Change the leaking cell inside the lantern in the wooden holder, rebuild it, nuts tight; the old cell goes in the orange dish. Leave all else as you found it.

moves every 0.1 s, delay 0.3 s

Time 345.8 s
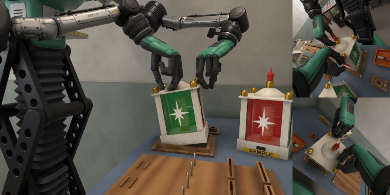C507 R513513407502600501598499482008t515536624i524561626m507558626r490540566l479540559e423482358 L545514425500600499589500545005t515464624i524447625m507441625r490460566l479461560e504453482

R500489500t500493500i499501498m500506499 L498503499500500500500
R500491500t500490500i499505498m500509499 L499504499
L500504498500499500500
Rm500504500 L500505498500498500500i502489502
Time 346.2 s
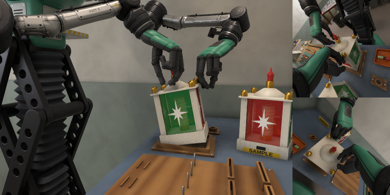C507 R513508407501600501598499482009t515536624i524563627m506558626r490540566l479540559e425482358 L546514425500600499589500545007t515464624i524442625m507442625r490460566l479461560e504453481

Ri500501500 L501505497500497500500i501489502
L502506497500496499500i501490502
L503506497500496499500
L502506498500497500500i502491502
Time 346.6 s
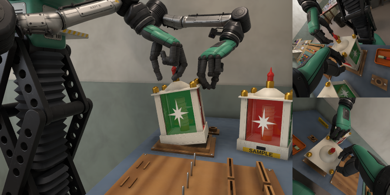C507 R514506407501600501598499482025t515527624i523567625m506567625r490540566l479540559e425481358 L547514425499600499588501547007t515464624i524441626m507442625r490460566l479461560e505452480

R499499500 L502505497500497500500i502492502
L502505497500497500500
L502505497500497499500i502493501
L502504498500497500500
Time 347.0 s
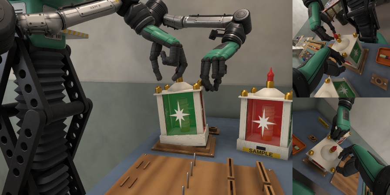C507 R514506407501600501598499482026t515526624i523567625m506567625r490540566l479540559e425481358 L549516424500600499586501552008t515464624i524440626m507442625r490460566l479461560e505451478

L501504498500498500500i501494501
L501503498500498500500
L501503498500498499500
L501503498500498500500i502494502
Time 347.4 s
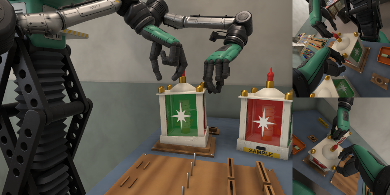C507 R513506407501600501598499482026t515526624i523567625m506567625r490540566l479540559e425481358 L551517423500600499583500556007t515464624i524441626m507442625r490460566l479461560e505451476

L500503498500498500500i502495502
L500502498
L500500499i501496501
L500498499
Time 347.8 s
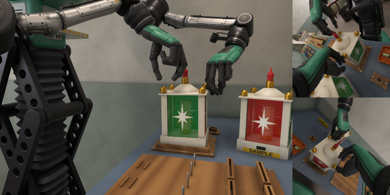C507 R513506407501600501598499482026t515526624i523567625m506567625r490540566l479540559e425481358 L552518423500600500581500558007t515464624i524441626m507442625r490460566l479461560e505450474

L500493499
L499488499i501497500
L499484500
L498482501i500501499
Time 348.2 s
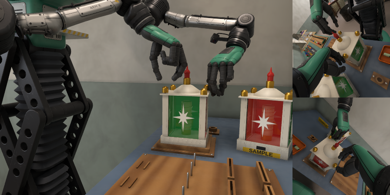C507 R513506407501600501598499482026t515526624i523567625m506567625r490540566l479540559e425481358 L553519422500600500580500559007t515464624i524441626m507442625r490460566l479461560e506449473

L497482501i499504499
L495484501
L496489501
Li499501500
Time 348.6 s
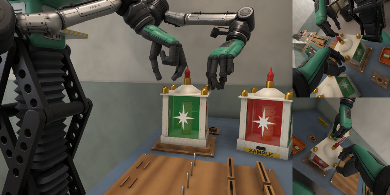C507 R513506407501600501598499482026t515526624i523567625m506567625r490540566l479540559e425481358 L552513422500600500581500559009t515464624i525438626m507442625r490460566l479461560e506449476

hold
Li500501500
L500500500500499500500t500502500i500498500m500498500
R500500500500494500500 L499499500500493500500t500508500i500493500m500493500
